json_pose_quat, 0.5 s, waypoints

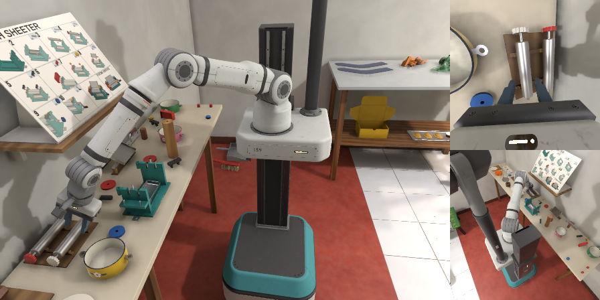R 573 -545 67, 0 -42 -91, 1 -91 42, 41. Base. Camera 1151 75 713, -84 -20 -51, -20 98 -6
{"arm": {"position": [0.573, -0.545, 0.067], "rotation": [0.216, 0.976, 0.004, 0.001], "gripper": 0.041}, "base": [0.000, 0.000, 0.000]}

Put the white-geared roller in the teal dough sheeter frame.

{"arm": {"position": [0.574, -0.562, 0.034], "rotation": [0.215, 0.976, 0.015, 0.000]}}
